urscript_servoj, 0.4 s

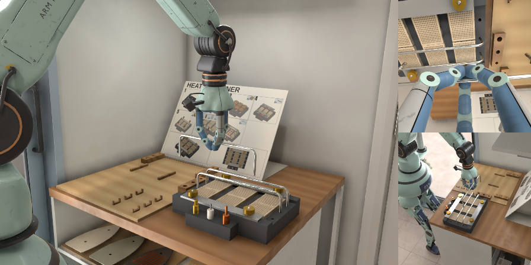R joints 9 21 102 3 48 -66, 484 -72 161, 5 1 -100, 57 82 3, 0, tips 0 -6 147, 6 3 147, -5 3 147. Torso joints 291. Base. Camera -246 -577 405, 77 59 -24, 61 -79 2
servoj([0.1540, 0.3645, 1.7797, 0.0458, 0.8336, -1.1459])
rq_move(255)
set_thumb([0.000, -0.006, 0.147])
set_index([0.006, 0.003, 0.147])
set_middle([-0.005, 0.003, 0.147])
set_torso([0.291])
set_base([0.000, 0.000, 0.0000])

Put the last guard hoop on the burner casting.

servoj([0.3077, 0.3313, 1.9166, 0.0753, 0.7292, -1.3234])
rq_move(250)
set_thumb([0.000, 0.005, 0.141])
set_index([-0.010, -0.006, 0.137])
set_middle([0.010, -0.006, 0.137])
